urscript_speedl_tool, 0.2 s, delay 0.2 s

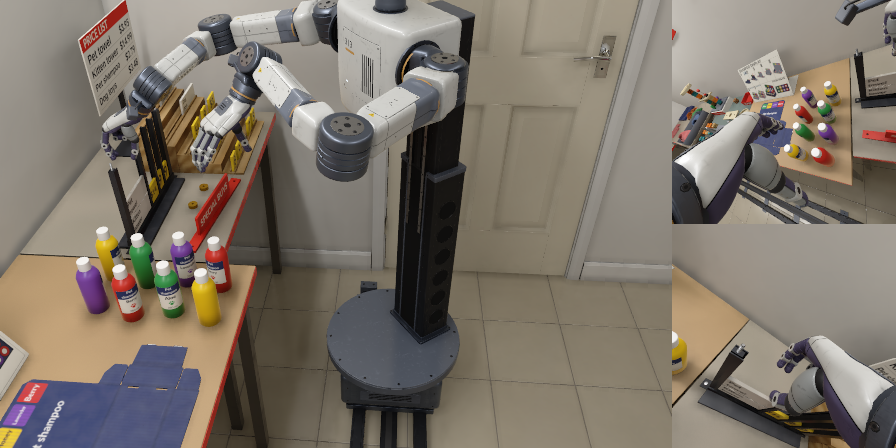R -574 826 1389, -5 100 0, -99 -5 10, 36, tips 15 21 124, 24 72 126, 6 72 125, -10 40 65, -21 39 59. L -267 707 1180, 0 100 0, 86 0 52, 96, tips 15 12 123, 21 -106 124, 4 -106 125, -13 -107 122, -28 -104 102. Base. Camera 1855, -1 61 79, 100 2 0

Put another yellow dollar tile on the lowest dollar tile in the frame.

speedl(in_tool([-0.208, -0.058, -0.030, 0.04, 0.01, 0.00]), a=5) # right
rq_move(160) # right
set_thumb([0.000, 0.000, 0.000]) # right
set_index([0.000, 0.000, 0.000]) # right
set_middle([0.000, 0.000, 0.000]) # right
set_ring([0.000, 0.000, 0.000]) # right
set_little([0.000, 0.000, 0.000]) # right
speedl(in_tool([0.000, 0.000, 0.000, 0.00, 0.00, 0.00]), a=5) # left
rq_move(0) # left
set_thumb([0.000, 0.000, 0.000]) # left
set_index([0.000, 0.000, 0.000]) # left
set_middle([0.000, 0.000, 0.000]) # left
set_ring([0.000, 0.000, 0.000]) # left
set_little([0.000, 0.000, 0.000]) # left
set_base([0.000, 0.000, 0.00])
